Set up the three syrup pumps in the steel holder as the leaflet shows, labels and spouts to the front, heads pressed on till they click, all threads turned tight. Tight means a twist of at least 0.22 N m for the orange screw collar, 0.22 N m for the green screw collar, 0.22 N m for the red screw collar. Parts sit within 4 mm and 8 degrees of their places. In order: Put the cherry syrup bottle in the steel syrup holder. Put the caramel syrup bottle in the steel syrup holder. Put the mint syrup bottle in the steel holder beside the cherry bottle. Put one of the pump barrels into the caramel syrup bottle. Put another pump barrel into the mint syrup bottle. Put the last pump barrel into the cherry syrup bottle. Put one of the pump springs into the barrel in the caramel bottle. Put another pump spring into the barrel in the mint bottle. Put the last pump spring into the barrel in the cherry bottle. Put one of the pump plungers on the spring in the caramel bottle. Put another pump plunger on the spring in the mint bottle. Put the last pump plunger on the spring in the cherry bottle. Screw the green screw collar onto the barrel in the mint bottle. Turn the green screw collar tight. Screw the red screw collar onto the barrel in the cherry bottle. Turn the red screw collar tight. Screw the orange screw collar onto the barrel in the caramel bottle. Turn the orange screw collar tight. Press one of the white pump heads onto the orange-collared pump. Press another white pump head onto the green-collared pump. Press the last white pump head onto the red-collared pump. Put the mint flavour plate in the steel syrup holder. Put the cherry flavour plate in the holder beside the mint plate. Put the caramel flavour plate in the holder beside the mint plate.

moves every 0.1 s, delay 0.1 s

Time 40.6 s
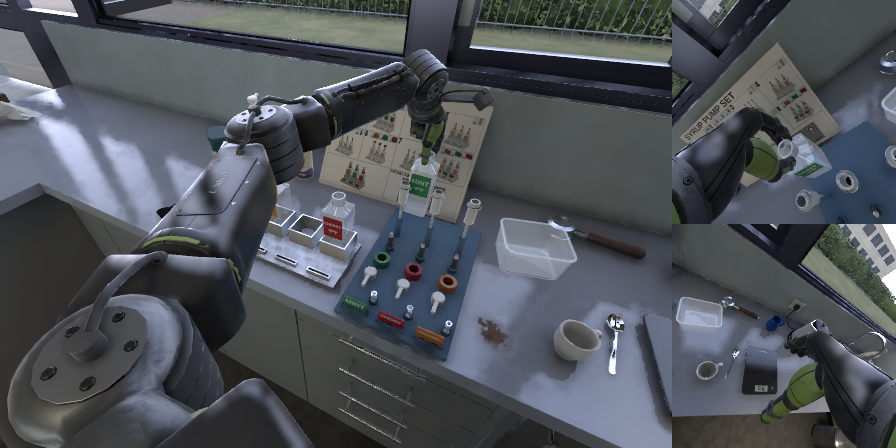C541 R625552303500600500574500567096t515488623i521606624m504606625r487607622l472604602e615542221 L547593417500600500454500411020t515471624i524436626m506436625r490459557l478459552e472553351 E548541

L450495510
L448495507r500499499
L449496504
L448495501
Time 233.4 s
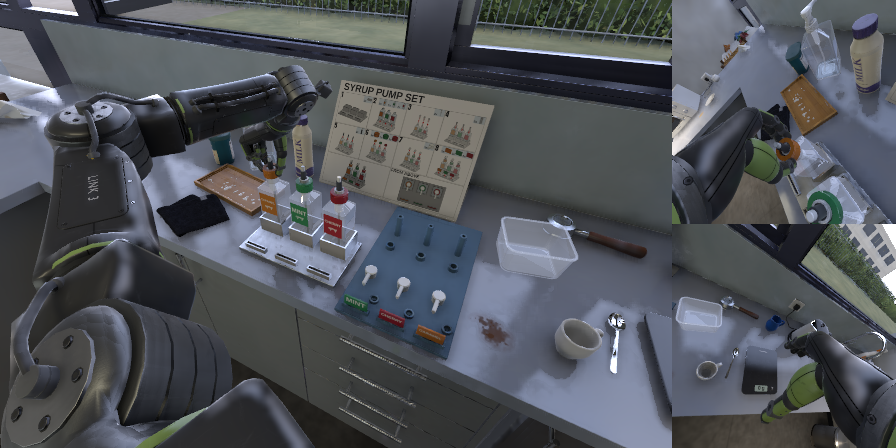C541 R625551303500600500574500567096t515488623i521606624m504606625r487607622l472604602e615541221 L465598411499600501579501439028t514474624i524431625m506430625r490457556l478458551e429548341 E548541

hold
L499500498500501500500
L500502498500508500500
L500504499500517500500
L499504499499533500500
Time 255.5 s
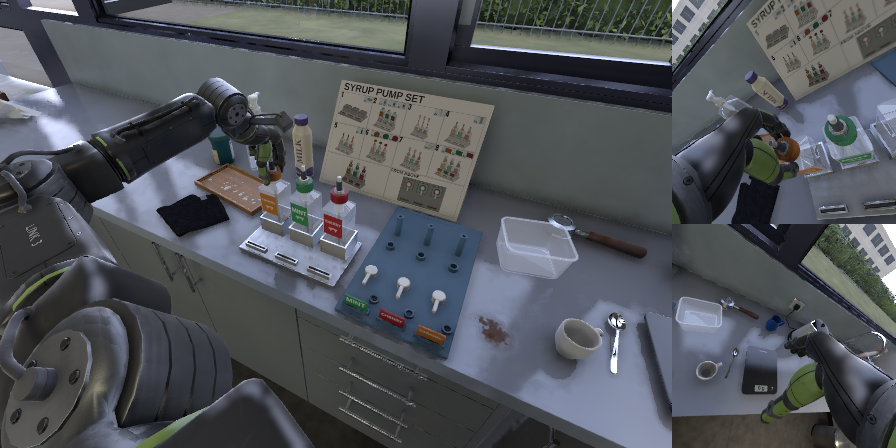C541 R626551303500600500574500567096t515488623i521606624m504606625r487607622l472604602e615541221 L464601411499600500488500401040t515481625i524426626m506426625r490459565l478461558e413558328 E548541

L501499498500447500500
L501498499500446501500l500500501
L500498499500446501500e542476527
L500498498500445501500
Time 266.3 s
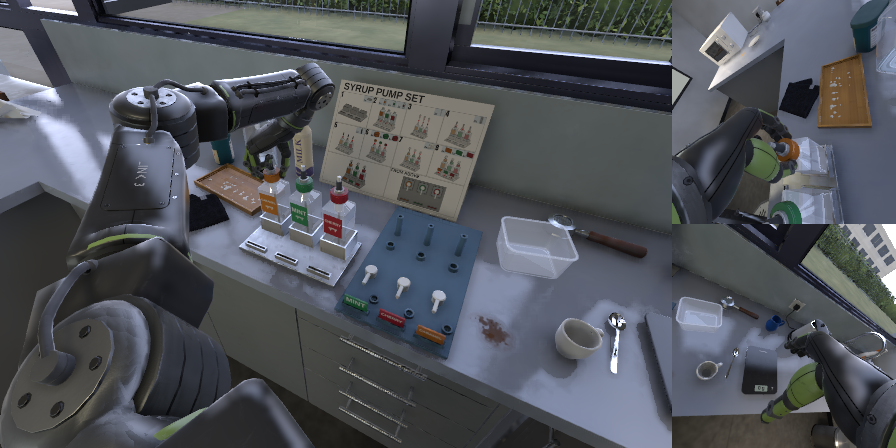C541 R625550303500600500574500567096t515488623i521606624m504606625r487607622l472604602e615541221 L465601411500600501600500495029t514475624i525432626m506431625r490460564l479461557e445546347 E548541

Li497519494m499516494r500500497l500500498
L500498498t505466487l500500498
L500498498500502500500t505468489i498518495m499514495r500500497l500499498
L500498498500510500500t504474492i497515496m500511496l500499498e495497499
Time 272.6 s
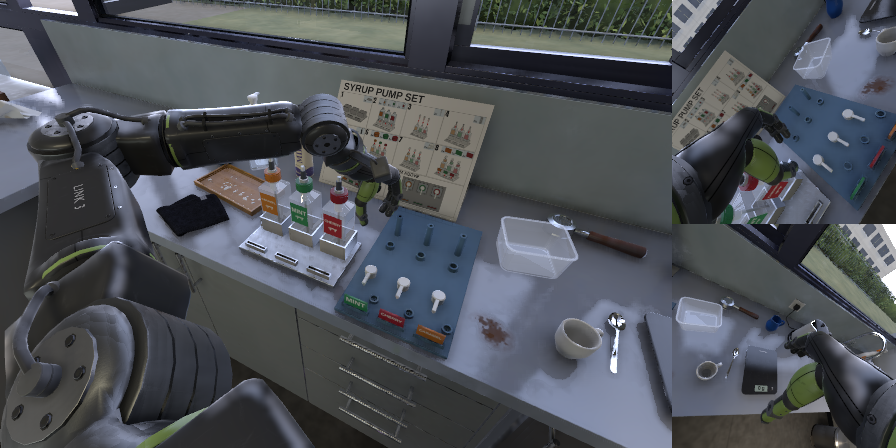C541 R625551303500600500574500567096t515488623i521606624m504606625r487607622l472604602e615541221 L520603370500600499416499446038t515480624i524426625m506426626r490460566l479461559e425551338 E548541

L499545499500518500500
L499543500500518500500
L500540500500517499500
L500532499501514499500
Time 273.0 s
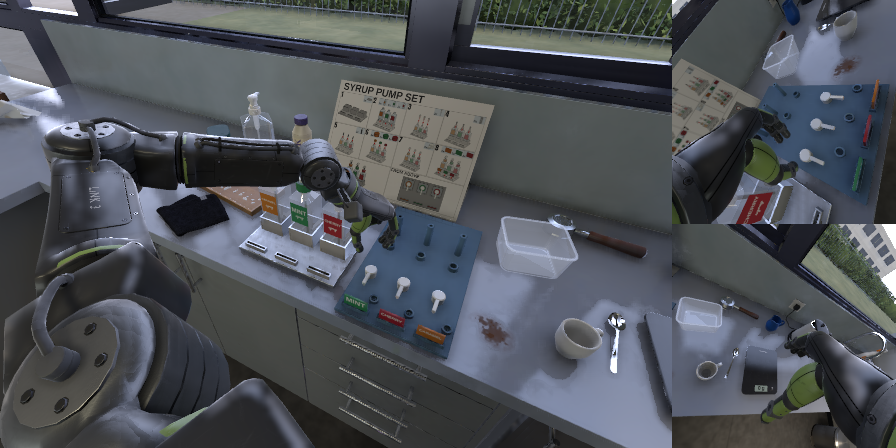C541 R625551303500600500574500567096t515488623i521606624m504606625r487607622l472604602e615541221 L519622370500600499405499470038t515480624i524426625m506426626r490460566l479461559e427553340 E548541

L500520499501509500500e509499504
L499509499500505500500e507497502
hold
hold
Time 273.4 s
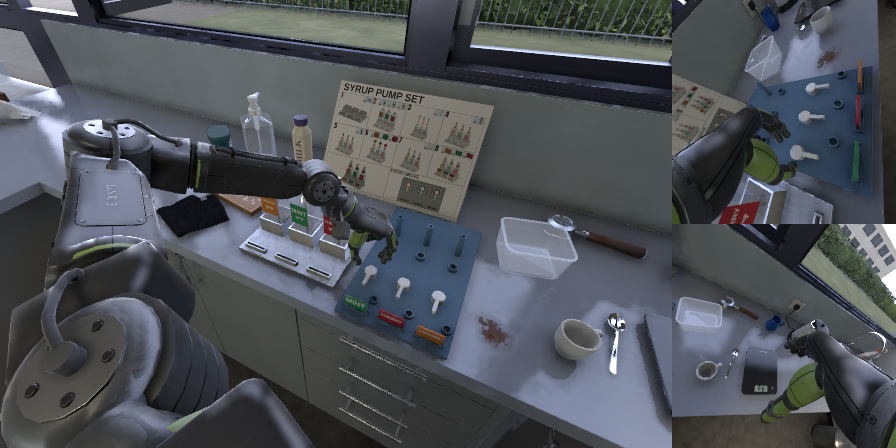C541 R625551303500600500574500567096t515488623i521606624m504606625r487607622l472604602e615541221 L519628370500600499402500479038t515480624i524426625m506426626r490460566l479461559e429553341 E548541

hold
L501505499
L501512499501499500500
L501517499
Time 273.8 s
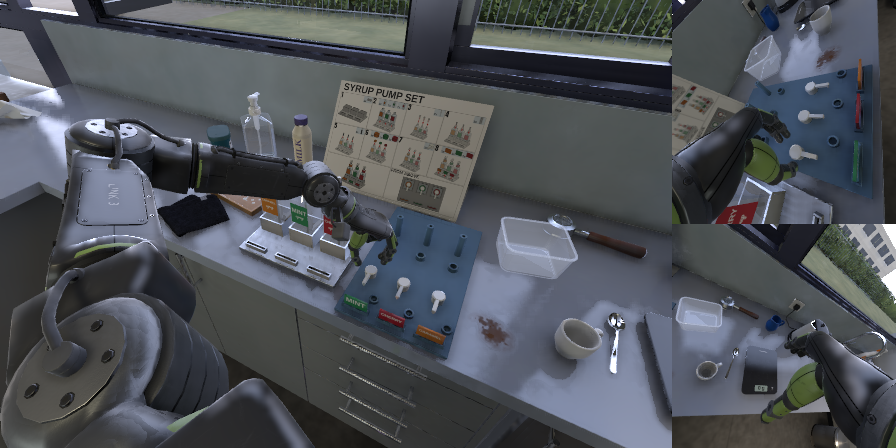C541 R625551303500600500574500567096t515488623i521606624m504606625r487607622l472604602e615541221 L520631370500600500402500478038t515480624i524426625m506426626r490460566l479461559e430553342 E548541

L501518498t500494500i500505501m500506500
L500515498t500488500i500511501m500512500
L499510499i500512500
L500504499t501491498i499505498m500505498r500500499
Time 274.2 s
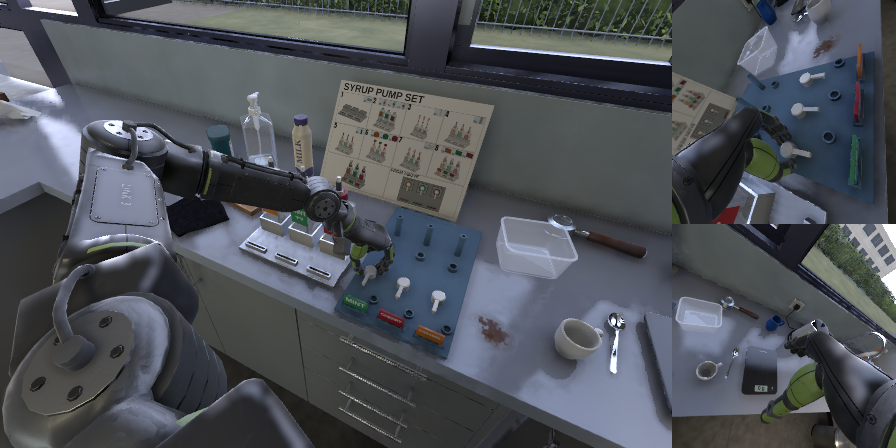C541 R625551303500600500574500567096t515488623i521606624m504606625r487607622l472604602e615541221 L520638370500600500402500478021t515472625i524435626m506435626r490460566l479461559e432554343 E548541

Lt502481494i499507497m500508496r500500497l500500498
Lt502475491i498509496m499510495
Lt503473489i498513496m499513495r500500497l501500497
L500498498t503471488i498514495m499514494r500500497
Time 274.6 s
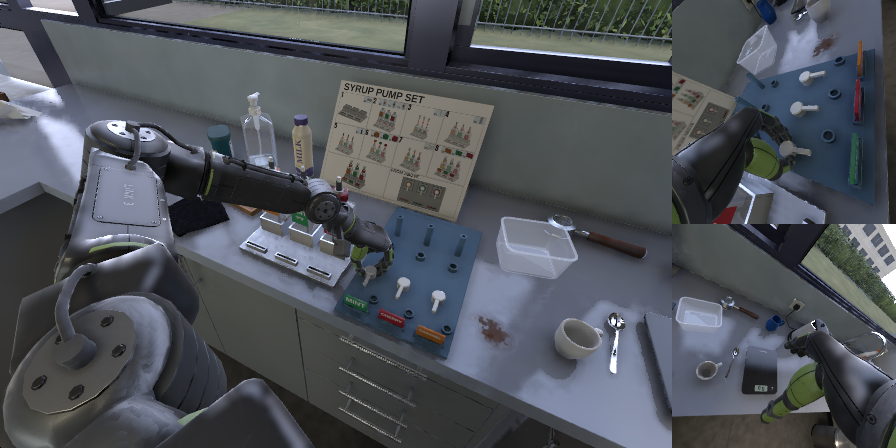C541 R625551303500600500574500567096t515488623i521606624m504606625r487607622l472604602e615541221 L520638370500600500402500478018t515469624i523435625m506436625r490460563l479461557e433555343 E548541

L499489498501500499500t503472488l501499497
L498478499503500499500t503473489r500500497
L493465500504500498500t502474490i498514496r500500497l500500498
L487456501505500497500t502475490m500513495l500500498
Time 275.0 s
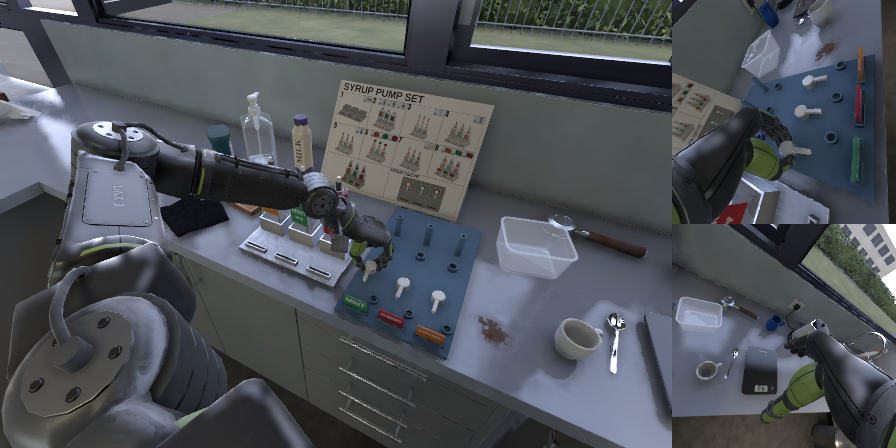C541 R625551303500600500574500567096t515488623i521606624m504606625r487607622l472604602e615541221 L519630370502600503402502478018t515468624i524435625m505436625r491460560l479460554e427554340 E548541

L479454503506500496500t502476491i498513496m500512495r499499497l500500498
L473456504506500496500t502478491i498512496l500499498
L469459506506500497500t502479492m500511495
L467460507506500497500t502480493i498511497m500511496r500499499l500499499
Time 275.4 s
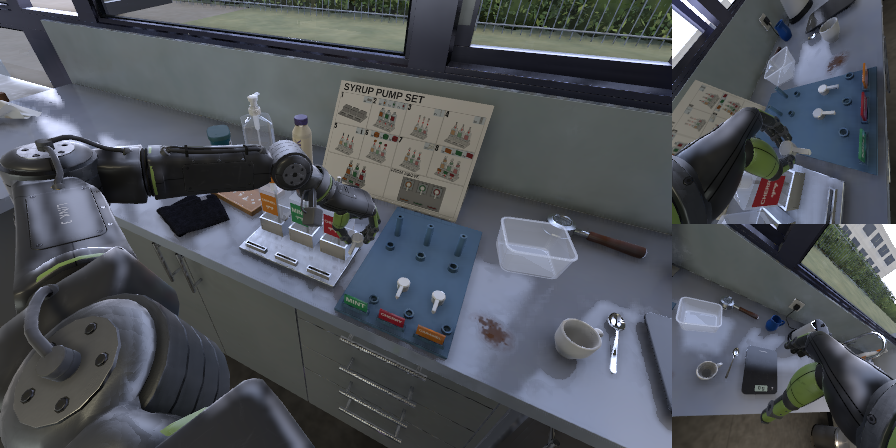C541 R625551303500600500574500567096t515488623i521606624m504606625r487607622l472604602e615541221 L508611373507599513403510478018t515469624i524435625m505436625r490459557l479460552e414557330 E548541

L467461508505501497500r500498499l500499499
L467461509505501497500t502478492
L467464512506500497500
L466467516506500497500
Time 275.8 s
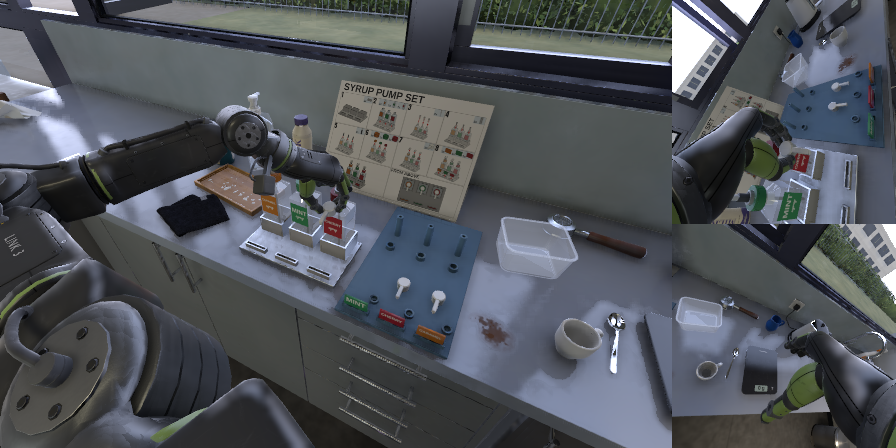C541 R625551303500600500574500567096t515488623i521606624m504606625r487607622l472604602e615541221 L494595379512597521403517480018t515469624i523435625m505436625r490457556l478459551e405561320 E548541

L464472522506500497500t501479492e494510490
L464478528506500496500e497509494
L465485532506500496500e500505499
L466490535506500497500e503502504
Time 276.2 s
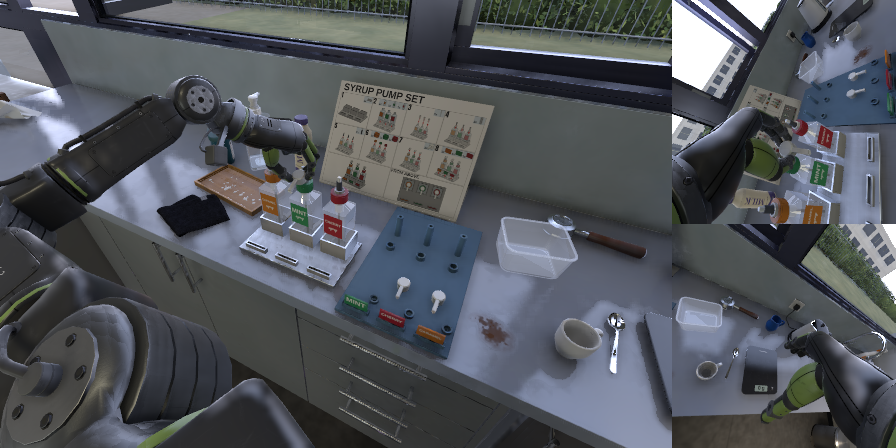C541 R625551303500600500574500567096t515488623i521606624m504606625r487607622l472604602e615541221 L479585391518594530405524482018t514469624i523435625m505436625r490457556l478459551e404565316 E548541

L468495536506500497500
L472498535506500497500
L478499527505500498500
L485498517504499499500
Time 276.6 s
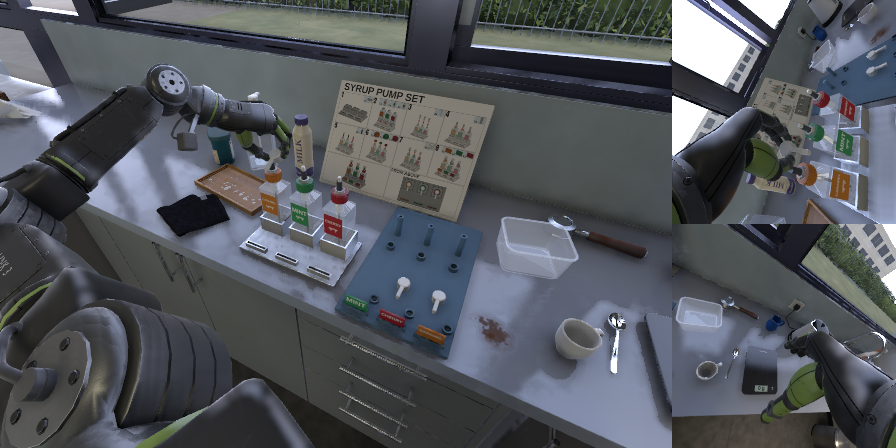C541 R626551303500600500574500567096t515488623i521606624m504606625r487607622l472604602e615541221 L467584406522590537406529484018t514469624i523435625m505436625r490457556l478459551e406564319 E548541

L493498508
hold
hold
hold
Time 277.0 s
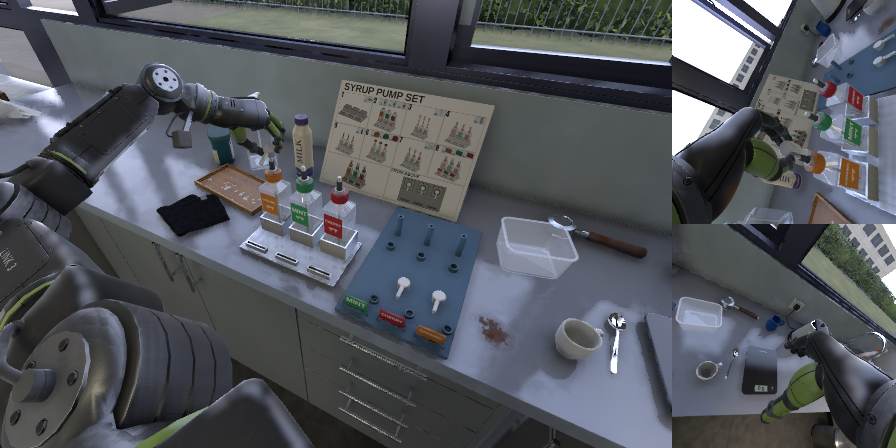C541 R626551303500600500574500567096t515488623i521606624m504606625r487607622l472604602e615541221 L465584408522590539406530484018t514469624i523435625m505436625r490457556l478459551e406564320 E548541

L499500498500501500500
L498502499501502501500
L497502500501503501500
L497502500501503501500
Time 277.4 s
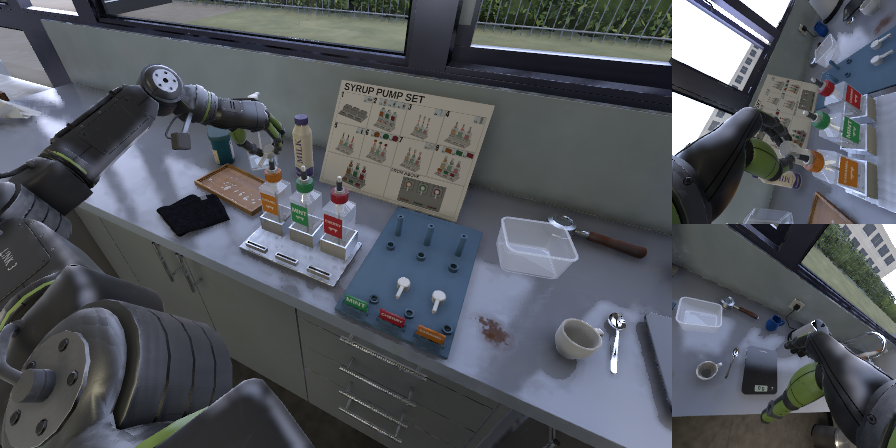C541 R626551303500600500574500567096t515488623i521606624m504606625r487607622l472604602e615541221 L464585409522590539405529487018t514469624i523435625m505436625r490457556l478459551e407564320 E548541

L498503500501503501500
L500503499
L500501499
L501500499
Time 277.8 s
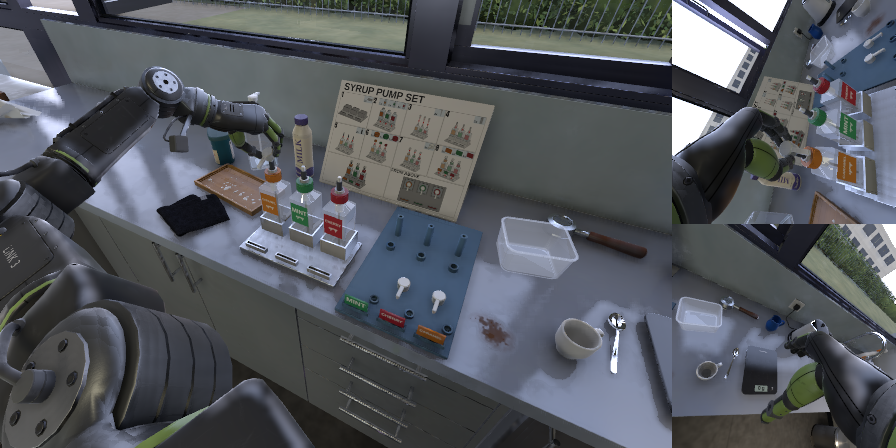C541 R626551303500600500574500567096t515488623i521606624m504606625r487607622l472604602e615541221 L464587409522589539405528490018t514469624i523435625m505436625r490457556l478459551e407563321 E548541

L501500500
L501500501
L501500501496500502500
L502499502489500506500
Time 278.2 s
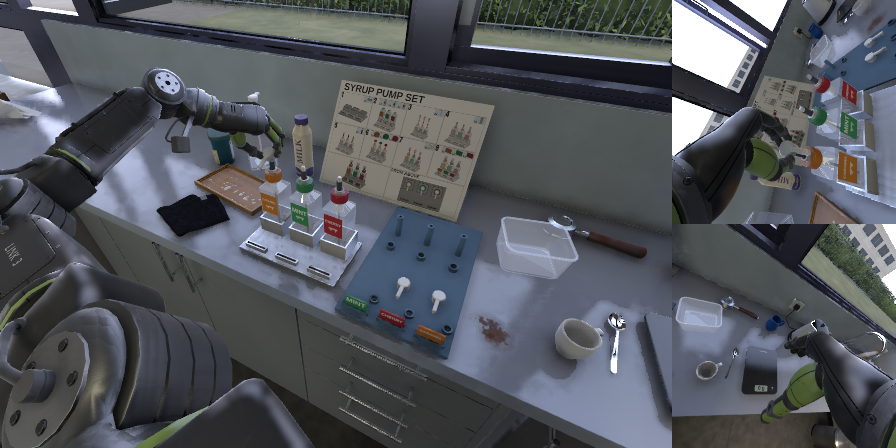C541 R626551303500600500574500567096t515488623i521606624m504606625r487607622l472604602e615541221 L464587410521590537404527489018t514469623i523435625m505436625r490457556l478459551e408562323 E548541

L502498503485500508500
L502498503484500509500
L502499502484500509500
L502499502485500509500
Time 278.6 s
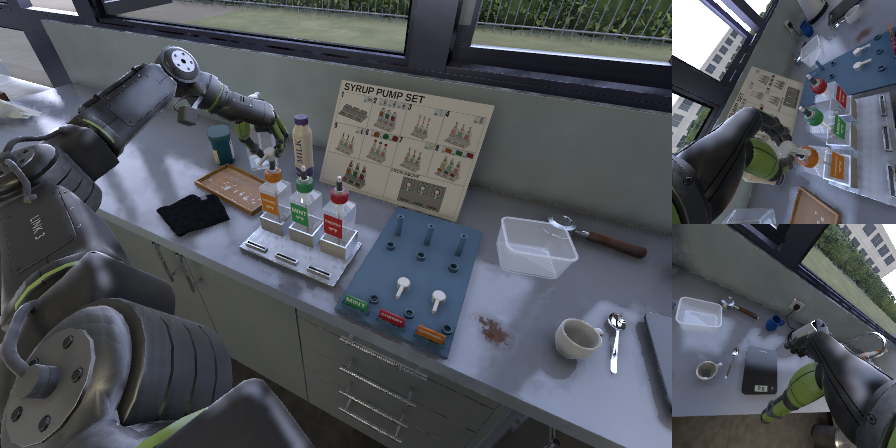C541 R626551303500600500574500567096t515488623i521606624m504606625r487607622l472604602e615541221 L464587411510598515402512485018t514469623i523435625m505436625r490457556l478459551e417555332 E548541

L501500501487499507500
L500501500491499505500
L500503499495500503500
L499505498498500502500
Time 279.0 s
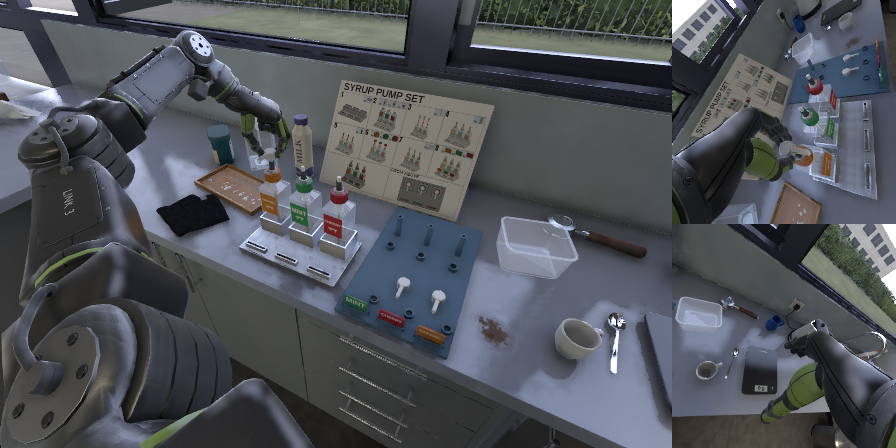C541 R625551303500600500574500567096t515488623i521606624m504606625r487607622l472604602e615541221 L465588411503600500401503483018t514469623i523435625m505436625r490457556l478459551e424550338 E548541

L499505498
L499497499500500500500i498512496m501512495
L499497499
hold
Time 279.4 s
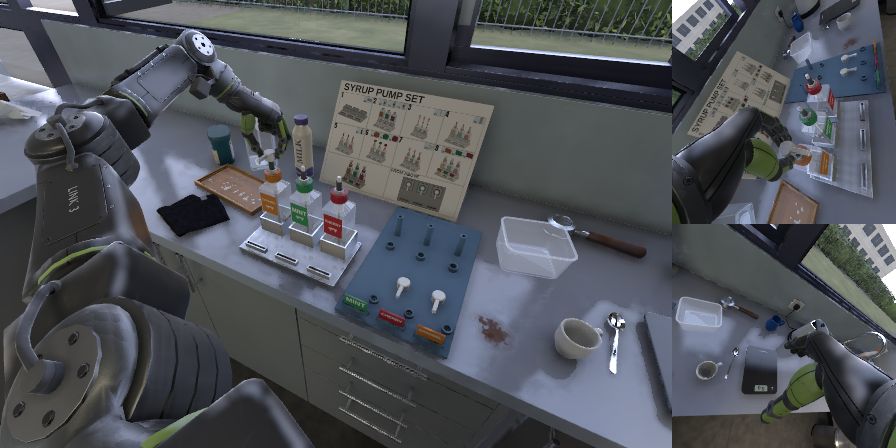C541 R625551303500600500574500567096t515488623i521606624m504606625r487607622l472604602e615541221 L464588411502600499401502483019t514469623i523435625m506436625r490457556l478459551e425550338 E548541

hold
hold
hold
Lt504470488i498515495m499516493
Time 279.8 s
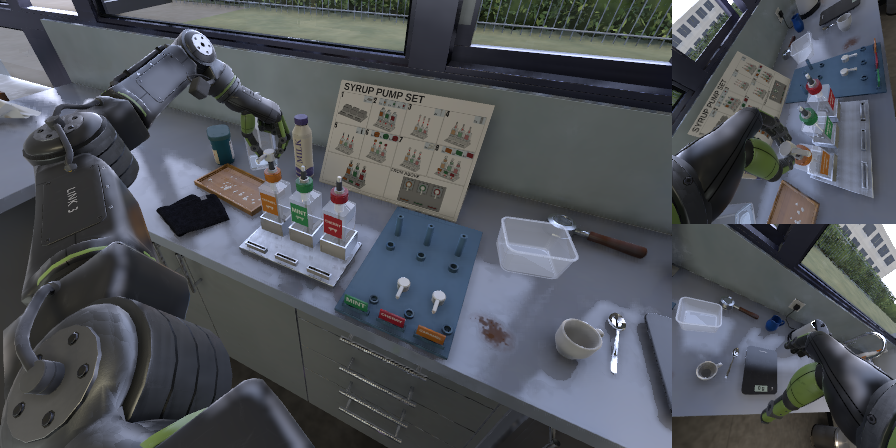C541 R625551303500600500574500567096t515488623i521606624m504606625r487607622l472604602e615541221 L464588411502600500402502483019t514469623i523435625m507436625r490457556l478459551e425550338 E548541

L501498498t504468486i498516494m499516492
L501499498500500501500m499517492
L501502498
L500504498
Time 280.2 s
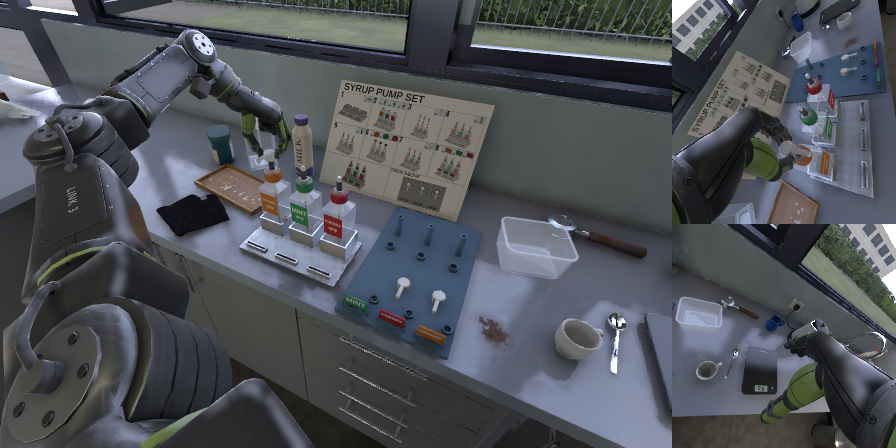C541 R625551303500600500574500567096t515488623i521606624m504606625r487607622l472604602e615541221 L465588411501600500401501483018t514469623i524436625m507436625r490457556l478459551e425550338 E548541

L499505498
L499507498
L499509499
L498511499
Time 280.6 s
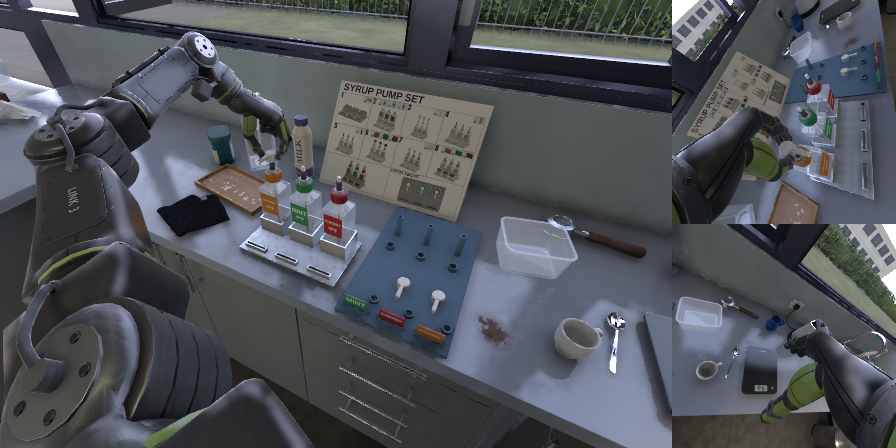C541 R625551303500600500574500567096t515488623i521606624m504606625r487607622l472604602e615541222 L465589412502600500401502483018t514469623i524436625m507436624r490457556l478459551e425551339 E548541

L498512499
L498510499
Lt505467485m498515493
hold
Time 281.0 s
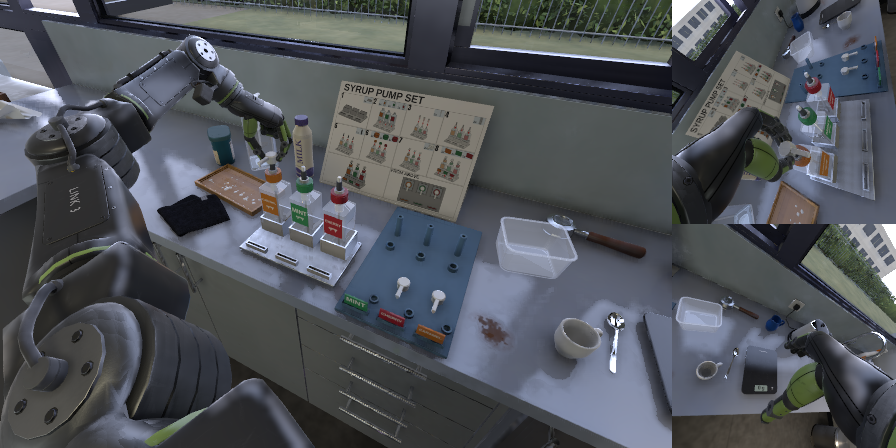C541 R625551303500600500574500567096t515488623i521606624m504606625r487607622l472604602e615541222 L465590412502600500401502483018t513469623i524436624m506437624r490457556l478459551e425551339 E548541

hold
L499504498
L500499498t504475491i498512497m501511496
L500499498t501491498i500504499m500504499
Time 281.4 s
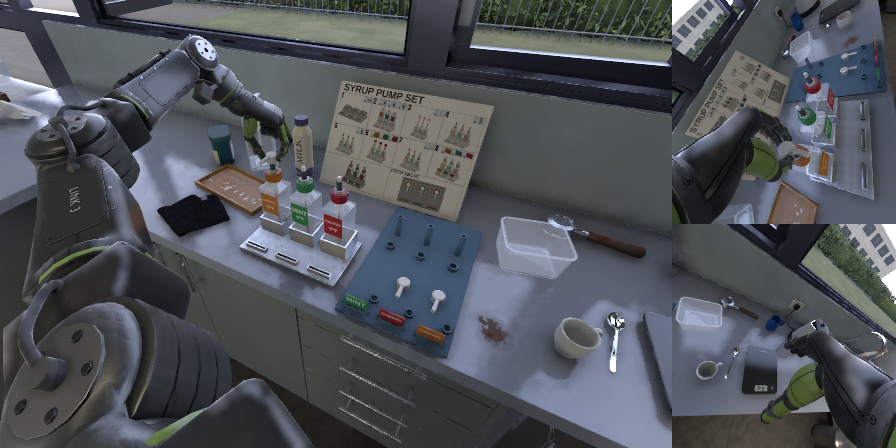C541 R625551303500600500574500567096t515488623i521606624m504606625r487607622l472604602e615541222 L465589411501600500401501483018t513469623i523436625m505436624r490457556l478459551e425551339 E548541

L500499498t500501500i500499500m500499500
Lt500503500i500497500m499498500
Lt500503500m500497500
Li500498500
